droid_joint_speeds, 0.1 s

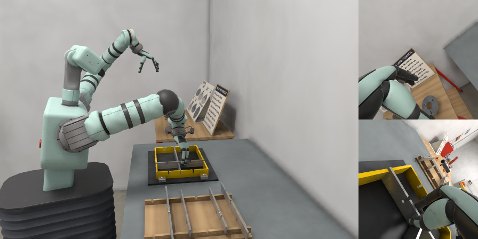R joints 116 35 -110 88 -120 130 -67, 486 -151 33, -15 -8 -98, -10 -99 10, 0, tips 13 35 104, 18 48 106, 3 46 106. L joints 124 86 -62 96 139 -123 82, 477 297 391, 0 0 -100, -100 0 0, 81, tips 13 10 103, 18 -89 104, 3 -90 105. Torso joints 195. Base. Camera 76 -1152 529, 36 90 -27, 93 -37 -2

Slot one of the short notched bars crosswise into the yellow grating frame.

[-0.05, -0.04, 0.00, -0.05, -0.01, -0.03, 0.02, 1.00, 0.000, 0.000, 0.000, 0.000, 0.000, 0.000, 0.000, 0.000, 0.000, 0.00, 0.00, 0.00, 0.00, 0.00, 0.00, 0.00, 0.00, 0.000, 0.000, 0.000, 0.000, 0.000, 0.000, 0.000, 0.000, 0.000, 0.000, 0.000, 0.000, 0.00]
